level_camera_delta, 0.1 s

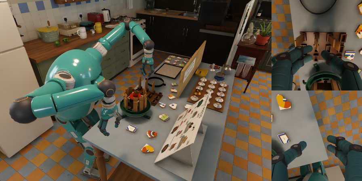R -113 619 572, 0 100 0, -71 0 -71, 45, tips 0 -32 145, 12 31 147, -12 31 147. L 96 637 1157, -1 100 0, 85 0 -53, 19, tips 0 18 146, 12 -17 146, -12 -17 146. Base. Camera 803, 1 57 82, 100 -1 0

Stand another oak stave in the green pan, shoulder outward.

R500500500500500500499t500501500i500500500m500500500 L501536502500497499501t500500500i500501500m500500500 B500500500
